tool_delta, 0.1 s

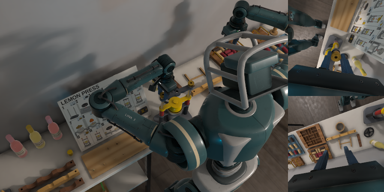R 417 990 1023, 0 100 0, -89 0 -46, 50. L 77 1042 755, -1 100 0, -61 0 79, 29. Base. Camera 1321, -1 81 58, 100 1 0

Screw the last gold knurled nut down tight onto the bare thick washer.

R500500500 L500500500500500555489 B500500500
